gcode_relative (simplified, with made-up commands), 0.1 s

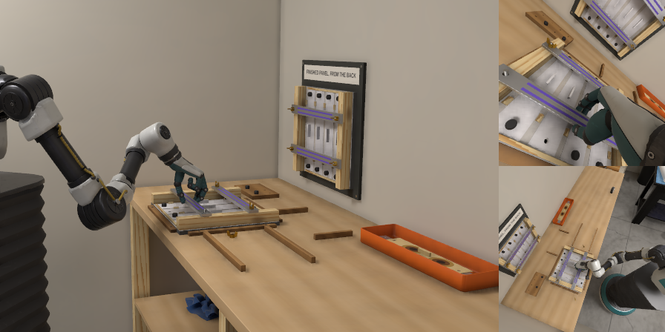R 453 -424 56, -1 1 -100, 62 -78 -1, 24, tips 15 27 124, 24 65 126, 7 66 125, -10 42 56, -22 41 51. Base. Camera -1306 -1205 509, 93 31 -18, 32 -95 1

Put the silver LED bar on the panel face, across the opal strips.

G91 G1 X0.0 Y0.0 Z0.0 A0.0 B0.0 C0.0 S21.0
M100 (thumb) -1.4 -10.6 2.5
M100 (index) 1.0 6.6 1.5
M100 (middle) 0.5 5.1 1.5
